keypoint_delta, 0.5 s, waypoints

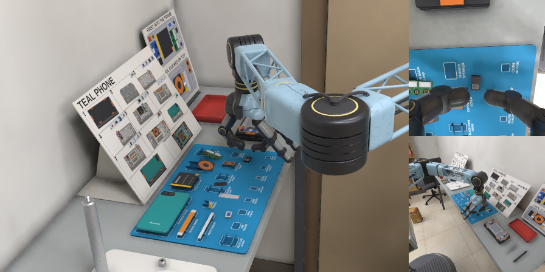R 69 723 1297, -1 100 2, 91 1 -41, 18, tips 0 -21 158, 30 124 157, 0 20 160, -30 122 159. Camera 759, -3 46 89, 100 7 0

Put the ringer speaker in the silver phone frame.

R498527502502501496502500497t500500499i500499501m500500500r500503497
